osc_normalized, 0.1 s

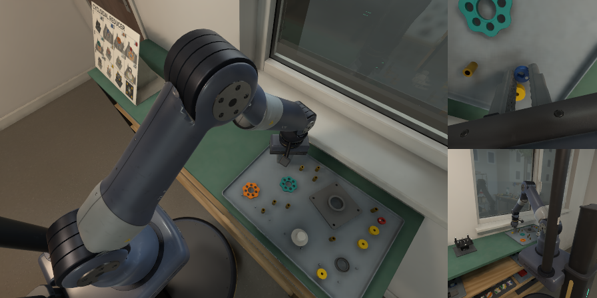R 575 -102 36, 0 0 -100, -65 76 0, 19. Base. Camera 219 -229 691, 32 40 -86, 70 -71 -7

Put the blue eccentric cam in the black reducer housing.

[0.001, 0.134, 0.081, 0.000, -0.002, 0.170, 0.99, 0.000, 0.000, 0.000]
